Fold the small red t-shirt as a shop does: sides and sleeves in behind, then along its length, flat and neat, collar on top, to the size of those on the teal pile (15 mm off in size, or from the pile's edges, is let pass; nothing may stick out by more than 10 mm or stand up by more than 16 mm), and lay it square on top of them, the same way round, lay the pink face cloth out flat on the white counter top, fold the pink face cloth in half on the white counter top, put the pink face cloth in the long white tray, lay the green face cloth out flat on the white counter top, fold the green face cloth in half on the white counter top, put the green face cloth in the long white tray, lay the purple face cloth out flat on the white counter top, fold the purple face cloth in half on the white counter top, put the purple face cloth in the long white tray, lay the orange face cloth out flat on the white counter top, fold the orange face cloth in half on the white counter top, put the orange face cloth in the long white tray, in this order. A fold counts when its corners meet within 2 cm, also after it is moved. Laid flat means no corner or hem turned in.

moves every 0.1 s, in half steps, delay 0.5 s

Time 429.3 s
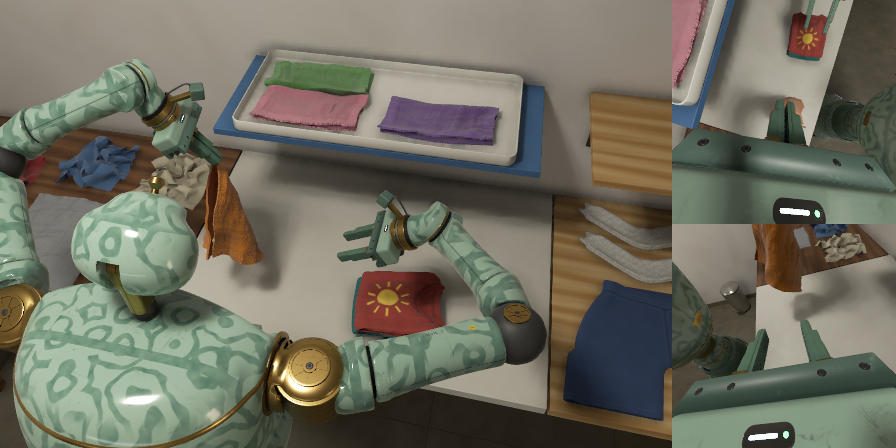C548 R493747454416550522525500597046e559704374 L435700473552585504484515402003e340680457

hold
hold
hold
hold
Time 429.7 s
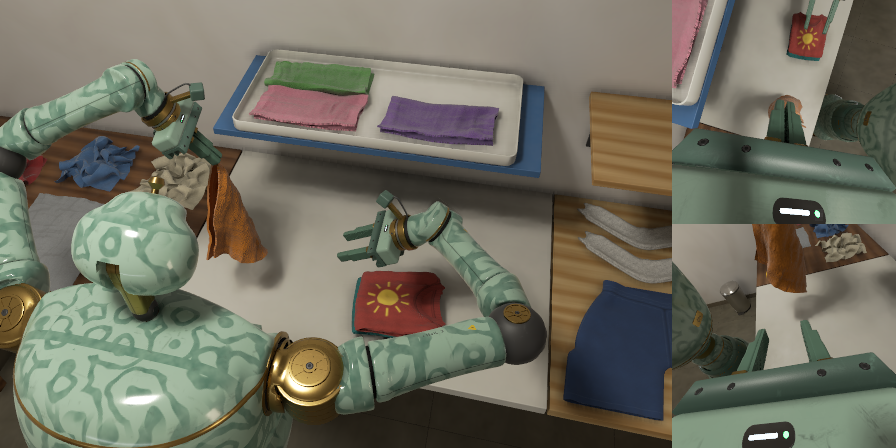C548 R493747454416550522525500597046e559704374 L435700473552585504484515402003e340680457

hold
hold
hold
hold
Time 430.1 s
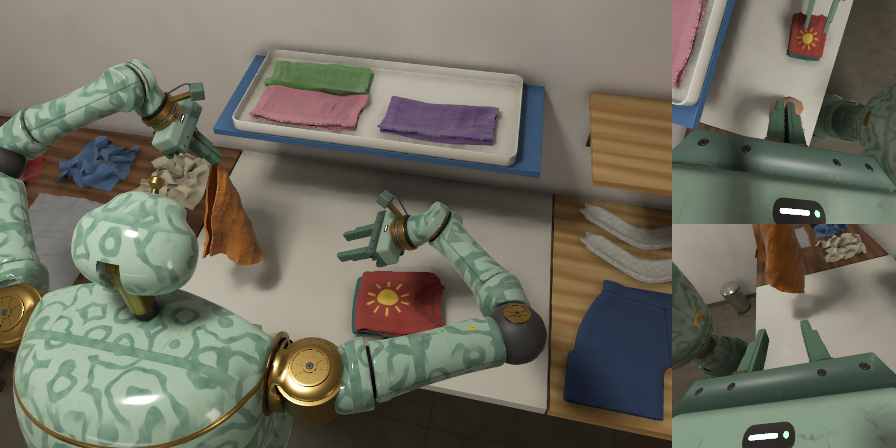C548 R493747454416550522525500597046e559704374 L435700473552585504484515402003e340680457

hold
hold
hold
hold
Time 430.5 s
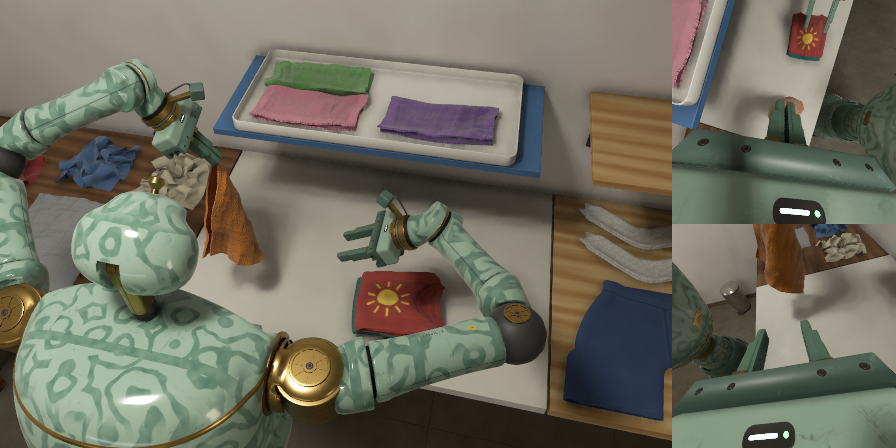C548 R493747454416550522525500597046e559704374 L435700473552585504484515402003e340680457

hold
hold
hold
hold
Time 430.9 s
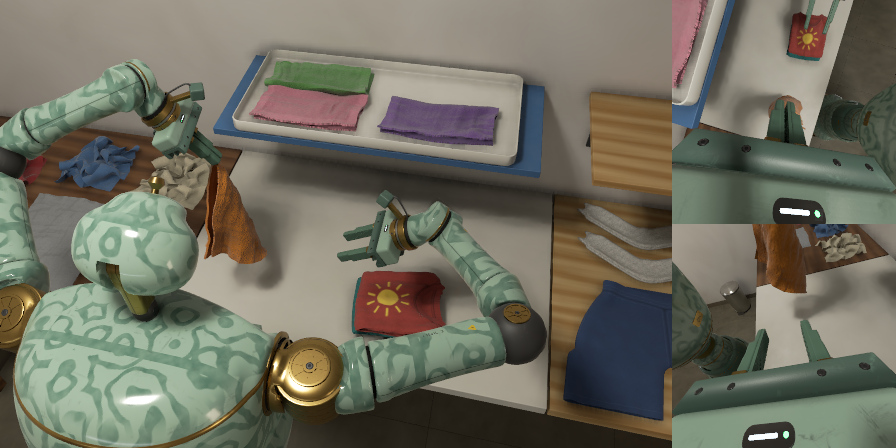C548 R493747454416550522525500597046e559704374 L435700473552585504484515402003e340680457

L500500500500496500500
L500500500500490500500
L500498500502484501500
L500498500502482501500
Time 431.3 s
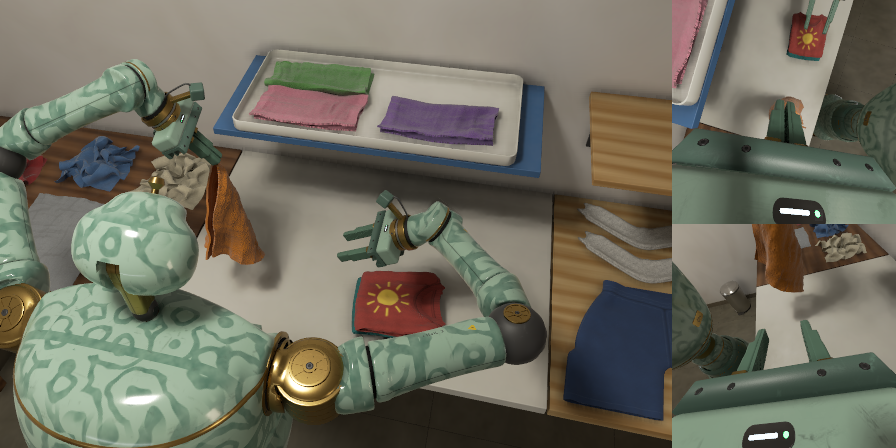C548 R493747454416550522525500597046e559704374 L435700473552585504484515402003e340680457

L500498500500478500500
R498498501499500502497 L499498502501476498500
R489494503501500504497 L501498502501474498500
R479488506502500507500 L501498504500472500500
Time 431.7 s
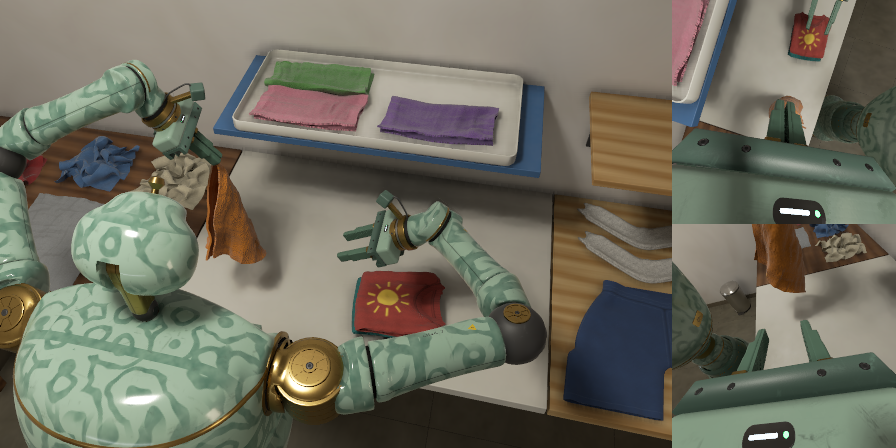C548 R493747454416550522525500597046e559704374 L435701473552585507489515402003e340679457

R472482510502502509500 L501498504500468500500
R467480513503502509500 L501498502500468500500
R463480512503500511500e497498516 L501500502500466500500
R461478513502500513495e496498520 L501498502500466500500e510468486
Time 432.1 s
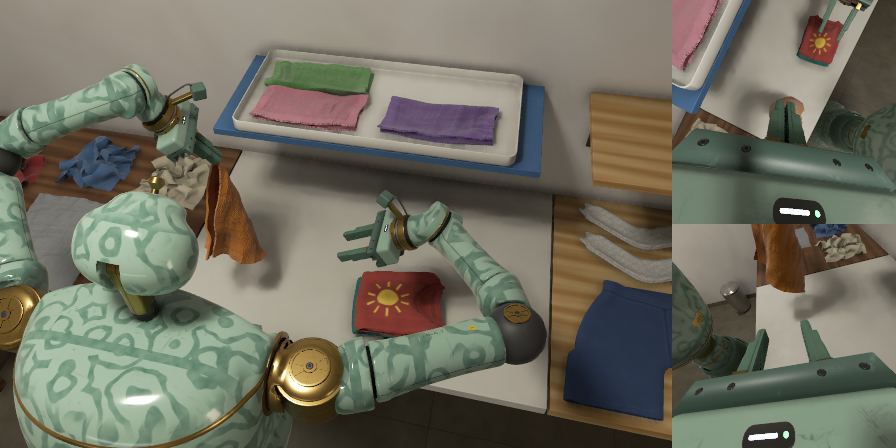C548 R493747454416549521525500597043e559704374 L435701474550585516505515401003e339676455

R460476515504502514500 L501500502500464500500
R456472516504502514500 L501496502500464500500
R454474513504502514500 L499498502500466500500
R455474518504502514496 L501498504501466498500
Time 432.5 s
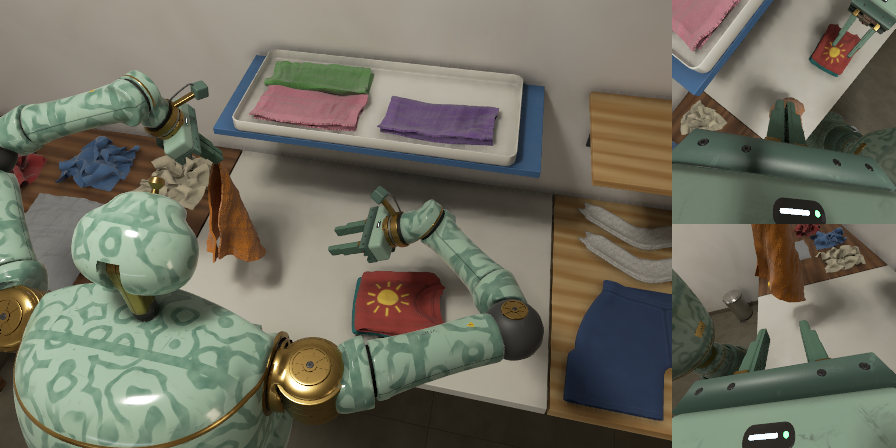C548 R487743457413544523525500597043e558704378 L435700475545585526527515405003e341672454

R455474518506500514500 L501500504500466500500
R453474517506500516500 L501500502500466500500
R456474516504502516500 L501498502500468500500
R456474516504502514500 L501498502500470500500
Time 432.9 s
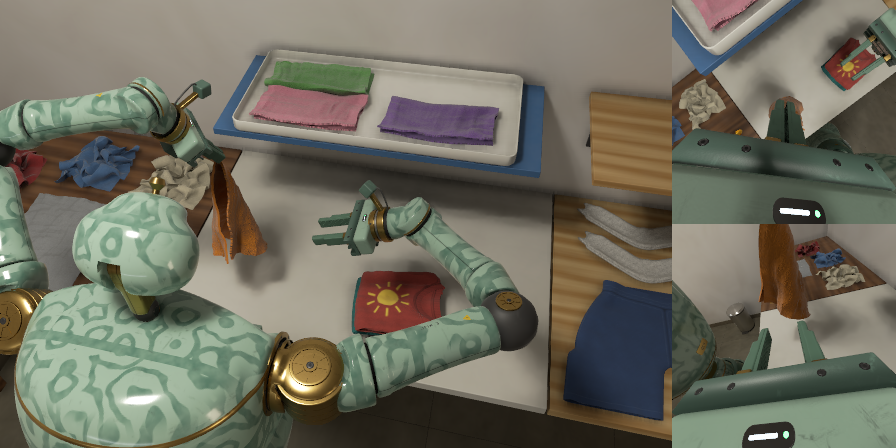C548 R478738460409535524526500597038e557705382 L435700475537585537550515415002e344665451

R458476515504502514500 L500500500500474500500
R461478513504502514500 L499498502500476500500
R462478514503500511500 L499498502500478500500
R465478512503500511500e487508523 L502500501500480500500
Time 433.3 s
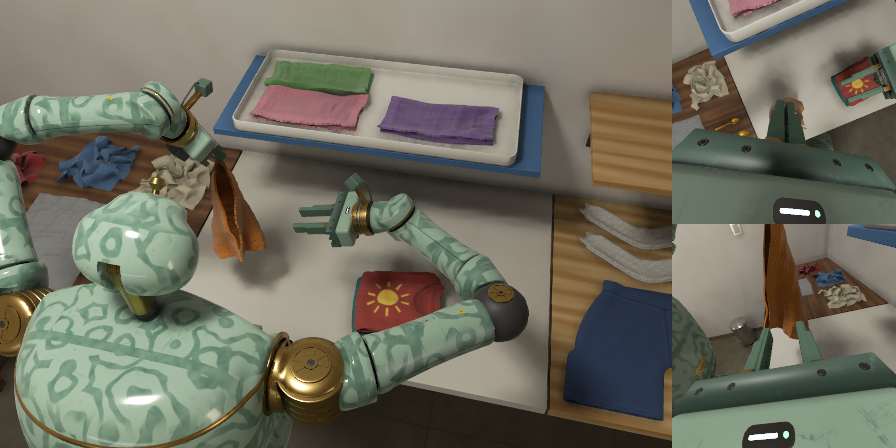C548 R468733464406524526527500596034e554708388 L436701477527585545569515430002e349659448

R469482512503502509500 L502500501501482498500
R474484509503502509500 L500498500500486500500
R484490504 L500498500500492500500
hold
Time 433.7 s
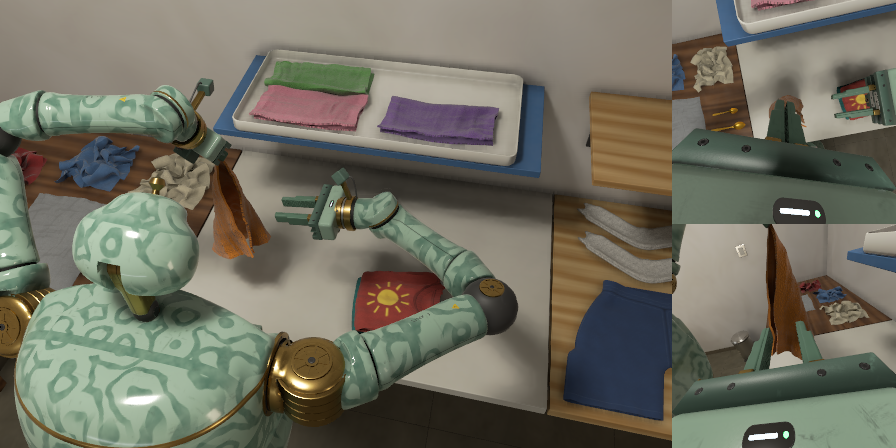C548 R459729467405514527528500596034e552712393 L436700477518585549581515444002e354654445

hold
hold
hold
hold
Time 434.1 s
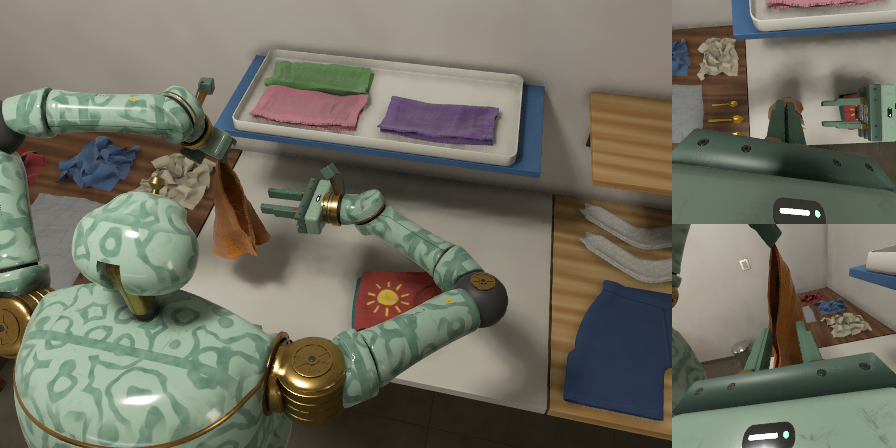C548 R453725469404507528528500596034e550714397 L436700478512585551587515454002e357652444

hold
hold
hold
hold
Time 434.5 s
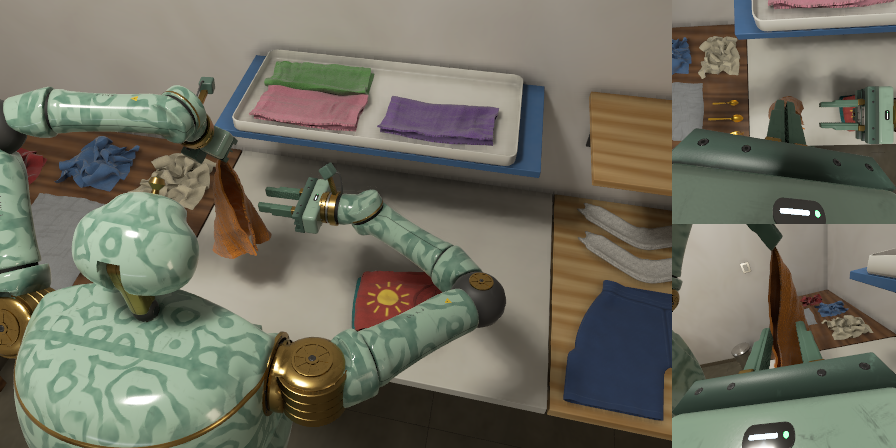C548 R453725470404507528528500596034e550714396 L436701478512585551588515454002e357652444

hold
hold
hold
R487498500500512500500
